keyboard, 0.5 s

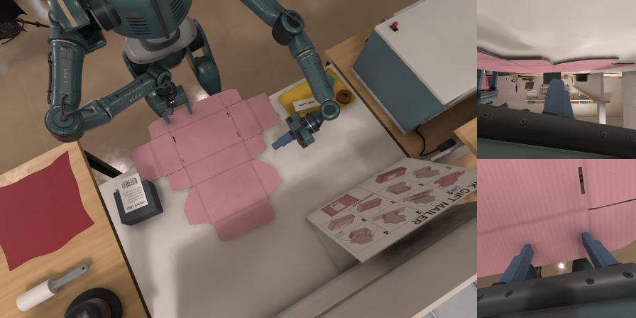R -267 954 484, 7 98 -17, -91 -1 -42, 80. L 92 913 341, -81 43 -40, 33 -22 -92, 0. Base. Camera 1826, -4 95 31, 100 4 0

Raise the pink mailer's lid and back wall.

R> d2 f29 s3 L> a7 f3 s22 i5 q11 j15
